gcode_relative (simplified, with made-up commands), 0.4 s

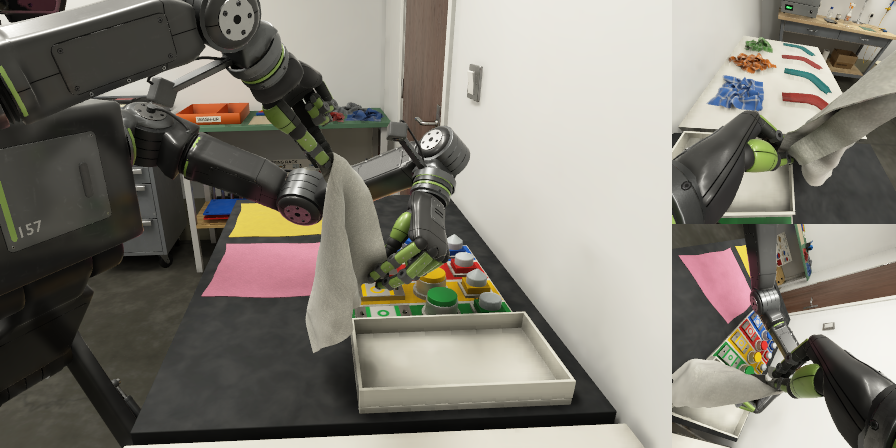R 478 148 339, 46 30 -84, -54 84 0, 0, tips 14 39 126, 25 49 125, 7 52 127, -10 41 60, -21 41 54. L 547 184 163, -51 -45 -74, -75 66 12, 0, tips 15 -39 126, 25 -48 125, 7 -51 127, -10 -43 56, -22 -42 51. Base. Camera 804 -361 494, -48 79 -38, 86 51 -2

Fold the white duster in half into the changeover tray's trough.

T1 G91 G1 X0.0 Y0.0 Z0.0 A0.0 B0.0 C0.0 S0.1
T2 G91 G1 X7.3 Y4.8 Z6.1
